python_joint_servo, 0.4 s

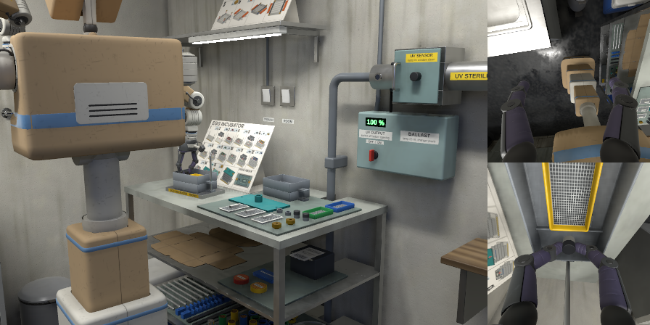R joints 93 6 123 83 59 -5 77, 421 -489 77, 19 4 -98, -22 98 -1, 14, tips 0 -15 144, 0 15 145. L joints 142 1 -129 81 -61 55 -103, 431 125 398, 0 0 -100, -1 -100 0, 126, tips 0 75 146, 0 -74 147. Torso joints 635. Base. Camera -1263 429 458, 80 -58 -18, -59 -81 -1
right.servo_j([1.623, 0.107, 2.154, 1.440, 1.028, -0.083, 1.349])
right.gripper.move(0.014)
right.move_thumb(0.000, -0.015, 0.144)
right.move_index(0.000, 0.015, 0.145)
left.servo_j([2.474, 0.012, -2.252, 1.419, -1.063, 0.964, -1.802])
left.gripper.move(0.126)
left.move_thumb(0.000, 0.075, 0.146)
left.move_index(0.000, -0.074, 0.147)
torso.move(0.635)
base.move(0.000, 0.000, 0.000)

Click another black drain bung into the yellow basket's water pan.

right.servo_j([1.595, 0.114, 2.172, 1.414, 1.014, -0.087, 1.363])
right.gripper.move(0.000)
right.move_thumb(0.000, 0.018, 0.124)
right.move_index(0.000, -0.032, 0.110)
left.servo_j([2.474, 0.007, -2.255, 1.413, -1.064, 0.969, -1.805])
